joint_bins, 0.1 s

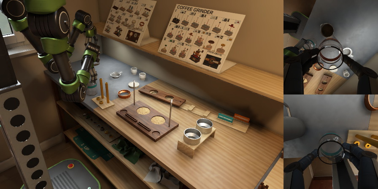R joints -39 8 106 31 -88 133, 405 116 939, 0 0 -100, 4 -100 0, 58, tips 0 -38 145, 12 37 147, -12 37 147. L joints -4 16 128 -21 -107 -161, 516 225 1095, -1 -1 -100, 89 46 -1, 56, tips 0 36 145, 12 -37 147, -12 -37 147. Torso joints 678. Base. Camera -253 -1091 1623, 59 62 -52, 73 -68 0

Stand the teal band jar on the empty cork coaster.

128 128 128 128 128 128 84 128 128 128 128 128 128 128 128 128 128 128 128 128 128 128 84 128 128 128 128 128 128 128 128 128 128 128 128 128
